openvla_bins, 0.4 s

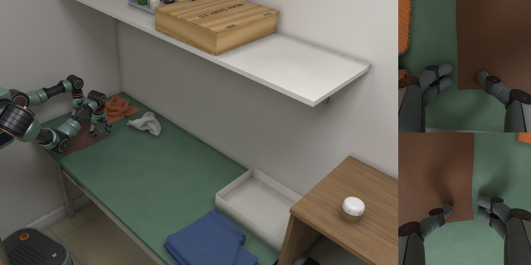R -531 8 2067, -7 77 63, 75 -38 55, 38, tips 0 -28 145, 12 27 147, -12 27 146. L -662 -76 2177, 1 82 57, -70 41 -58, 38, tips 0 28 145, 12 -27 147, -12 -27 147. Base. Camera 1243, 4 -81 -58

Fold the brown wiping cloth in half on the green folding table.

127 128 127 128 128 128 43 128 131 128 128 124 128 128 125 128 127 129 127 128 128 128 46 128 126 128 128 131 128 128 131 128 128 128 128
